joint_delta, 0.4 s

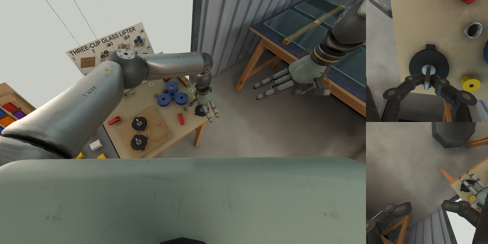R joints -19 129 17 127 -61 25 56, 411 -361 330, 0 0 -100, 0 100 0, 45, tips 0 -32 129, 23 101 131, 0 31 130, -23 101 131. L joints 77 -9 -108 55 -63 2 10, 532 -120 44, -1 -13 -99, 83 55 -8, 3, tips 0 12 145, 23 -99 132, 0 -9 146, -23 -99 132. Torso joints 884. Base. Camera 116 -4 728, 42 0 -91, -1 -100 0

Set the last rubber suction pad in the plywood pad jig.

R500501501501500500502499t500500500i500503497m500500500r500503497 L510564540610475450595497t500490496i500509507m500514494r500511507 B500500500
